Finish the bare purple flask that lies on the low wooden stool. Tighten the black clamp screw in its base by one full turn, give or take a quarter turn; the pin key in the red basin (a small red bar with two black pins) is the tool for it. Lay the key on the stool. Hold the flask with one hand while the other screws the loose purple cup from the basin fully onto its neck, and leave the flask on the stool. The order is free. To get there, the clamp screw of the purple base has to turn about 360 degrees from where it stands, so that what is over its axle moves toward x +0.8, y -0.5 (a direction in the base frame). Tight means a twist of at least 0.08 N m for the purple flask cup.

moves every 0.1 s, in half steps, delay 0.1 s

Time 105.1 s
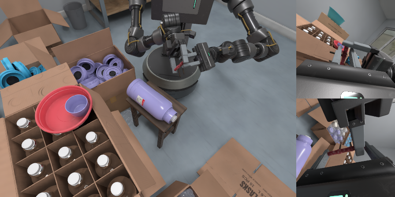C555 R529616371516541410521410462105e476646444 L529607370408491462469456584024e648633421

hold
L525502510
L567508529
R500498500498496508500 L593522543509500499497
R501498502496490524500 L583544547523502495500
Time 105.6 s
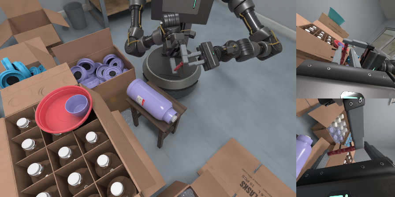C555 R529616371516541410521410462105e476646444 L534607372408491461469456584024e653633424

R498498501492480545500 L550574542543506490500
R496498500487468567500 L516606537563506484500
R497498502485460582500 L493628535578502482500
R498498504482458589500 L484634531582496480500
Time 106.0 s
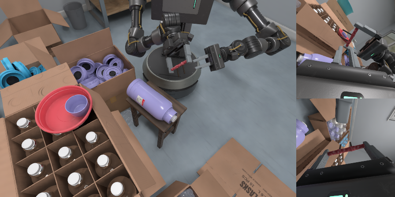C555 R529616371516542411556421473105e477647445 L545623381407510464467434567021e665631432

R497498502482458592500 L480636532583490479500
R497498502482458592500 L479632530580484476500
R498498501483456593500 L475630532577478473500
R497498502482456596500 L470626531573476473500
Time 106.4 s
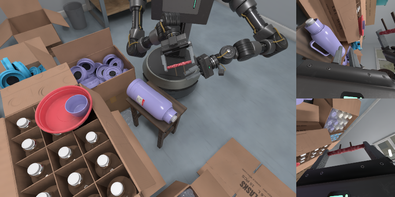C555 R529616372516541410595468502105e478650448 L542649387413541471452415522021e661632429

R497498502482456596500 L464620529569474474500
R497496502480456597500 L460616530567474475500
R498498504482454596500 L455610530561472474500
R498496504482454596500 L450604529556470472500
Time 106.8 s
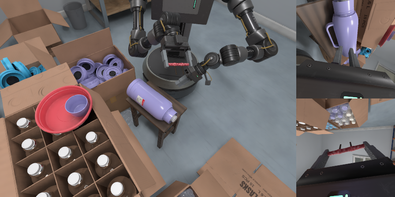C555 R528615372516541410589533531105e480653449 L535673393427566482439425475021e647635422

R498498504480454597500 L447602528552468470500
R497496502480456597500 L447602528549464469500
R496498500485464578500 L458580524538470474500
R498498501491480543500 L477542512519482486500
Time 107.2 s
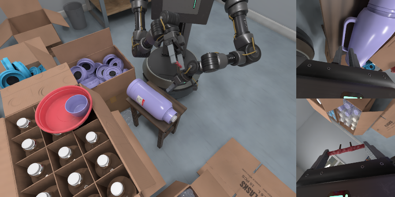C555 R528615372516541410539581544105e484655451 L524693398444583494436452439021e626638417

hold
R500498500499500503500
R500500500
L500502500
L492512498498502501500
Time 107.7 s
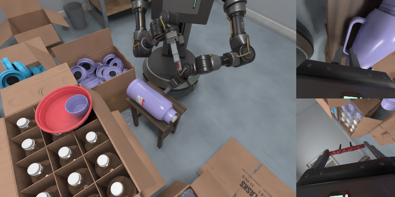C555 R527615372516541410527586544105e485655452 L523696399448585495438458434021e618639416

L485526498
L479534497498502501500
L477538498497500502500
L477538498
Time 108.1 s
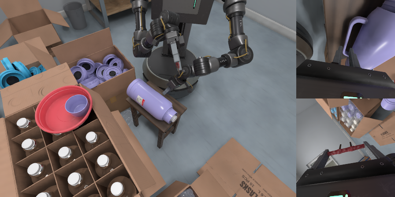C555 R528615372516541410527586544105e485655452 L521699399447585495437457435021e616641417

L476538496498500501500e478512507
L475538497
L477536498
L486524500
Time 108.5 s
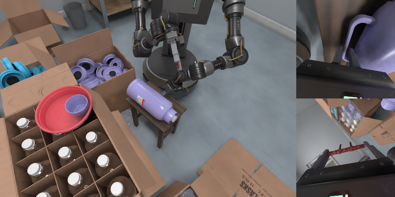C555 R528615372516541410527586544105e485655452 L516707398447584494437456436021e612644419

L493510500
hold
hold
L500498500500500500479
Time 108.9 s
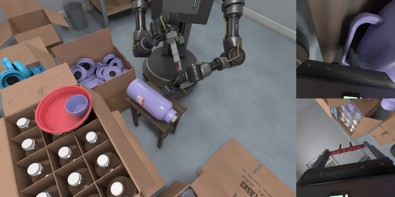C555 R528615372516541410527586544105e485655452 L514710398447584494437456436021e610645420

hold
hold
hold
hold
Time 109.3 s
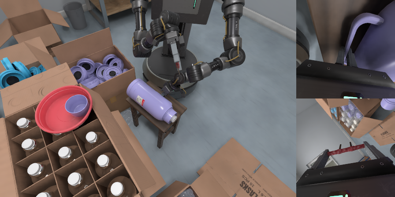C555 R528615372516541410527586544105e485655452 L514710398447584494437456435009e610645420

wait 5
L500464500
L500430500
R499498503499498503500 L499402494
R503498508498496508500 L504400491
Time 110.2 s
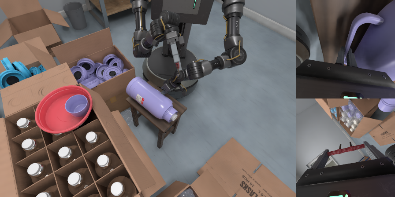C555 R527615372516541410527586544105e485655452 L514703398448585495437458435009e610643418

R507500512495490519500 L515406479497502507500
R510502520493484530500 L526416465499504510500
R515504531490476544500e508514514 L537430449500504512500
R522504538487470555500e513518518 L547438435500504512500
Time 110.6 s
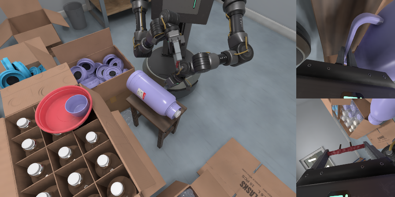C555 R529615375517541410510590543105e486656452 L517687394446584497437456436009e613634413

R523506545484464564500e520520521 L555444426498506513500
R524508546482462570500 L559446421500506514500
R525508548481460571500 L564450420498506515500
R525506548479460572500 L564452425498504515500
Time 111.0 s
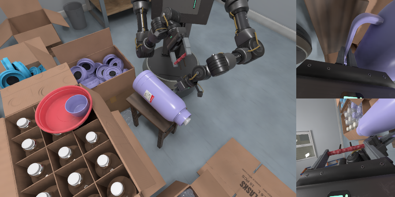C555 R533617383521540411462587530105e489660456 L528677380440580501437453438009e621627410

R527508547479460572500 L567454433498506515500
R528508546475462574500 L570458442499506517500
R529510543475460574500 L572464457499508517500
R529512543474460575500 L580470469499508517500
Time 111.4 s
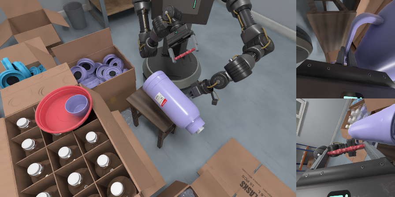C555 R538618392525538411420560503105e494664461 L541669367433574504439448441009e627620409

R534512543473458578500e495514515 L584474483500508519500
R534512543470458580500e477508505 L589480496499508522500
R534516540470456580500e488508507 L593488513499508522500
R538516538470456580500e500510514 L597490524499510522500
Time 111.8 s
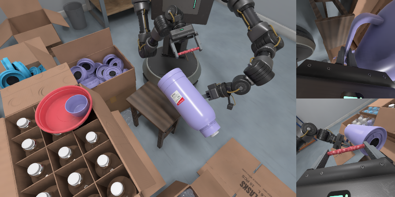C555 R545621400530537412405509472105e493666464 L557666364425565509442441444009e638618411

R538516538468458581500e501508509 L601492534499510524500
R538516538466458582500e496504505 L601494538500510526500e580500542
R538518538464458582500e491502501 L603498540499510524500e579492543
R538516535465460576500e493500500 L596496537500510523500e564486535
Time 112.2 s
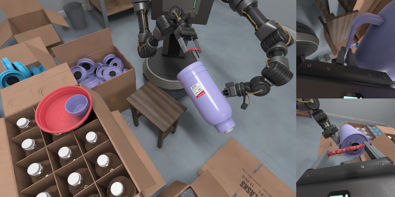C555 R552624407535536413427453451105e493667465 L576665371417553515448433447009e653619418

R524512523477472550500e494502499 L565496525498506515500
Re499502503
hold
R498498501 L497496499
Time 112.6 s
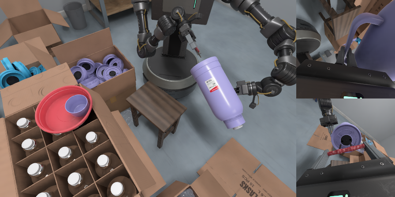C555 R556626411538535415452428449105e491667465 L588665375413547518451429449009e662617423

R499500503500500500500
hold
hold
hold
hold
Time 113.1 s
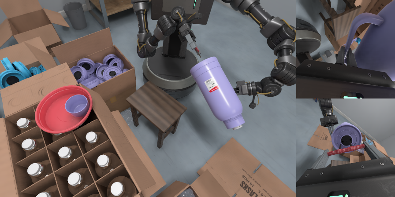C555 R556627411538536415452428449105e491667465 L587665374414547518451430449009e662617423

hold
R503506482502502496500
R506514464503502493500
R508518455505502492500
R506516461503502493500
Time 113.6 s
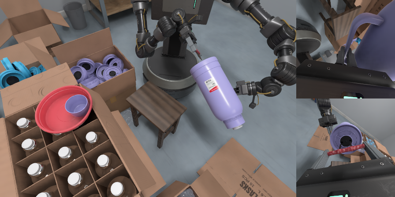C555 R557628406538536415450430449105e489666463 L587665374414547518451430449009e662617423

R508510471
R506508480
R508506486
R509506488
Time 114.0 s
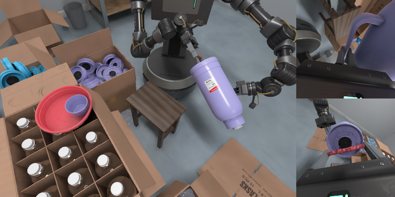C555 R558631401538536415448432448105e483660456 L587665374414547518451430449009e662617423

hold
R502500496
hold
hold
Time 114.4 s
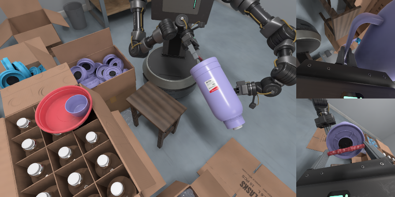C555 R559631399538536415448432448105e480657453 L587665374414547518451430448009e662617423

hold
R500500500517512466500
R500500500532526433500
R501500502541536411500
R500498500541538411500
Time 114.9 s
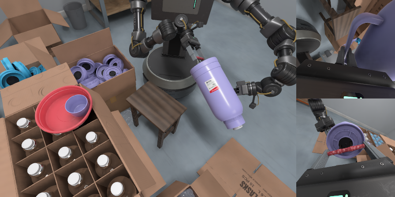C555 R559632399539537415432450447105e480659455 L588665374414547518451430448009e662617423

R500498500543538410500
R501498502541536411500
R501498502543538410500
R500496500541538411500
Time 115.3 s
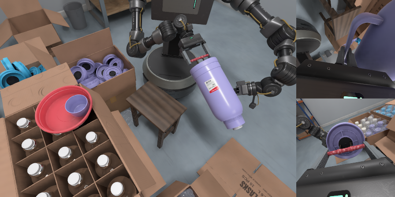C555 R560632399540536416408513462105e476656453 L587665374414547518451430449009e661617423

R500498500543538410500
R500496500541538411500
R500498500541536411500
R500496500541536411500
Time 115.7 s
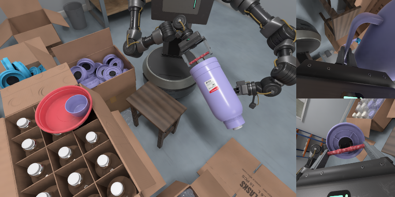C555 R560631399540535415429570496105e472653450 L587665374414547518451430449009e662617423

R500498500541536411500
R500498500543538410500
R500496500541538411500
R500498500541538411500
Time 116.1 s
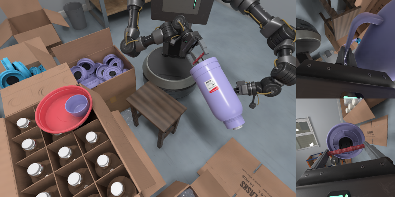C555 R560631399540534415483594530105e469648446 L587665374414547518451430448009e662617423

R497498499541536411500
R497500499543536410500
R498498501541536411500
R500498500542536413500e505468478
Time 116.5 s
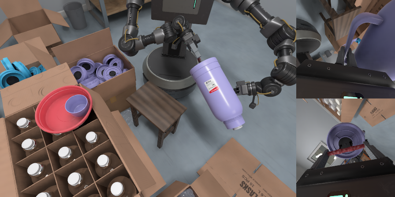C555 R559631399540534415546573550105e467642443 L587665374414547518451430449009e662617423

R499498498542536413500
R500500500543538410500
R497498499543538410500
R498500501541538411500
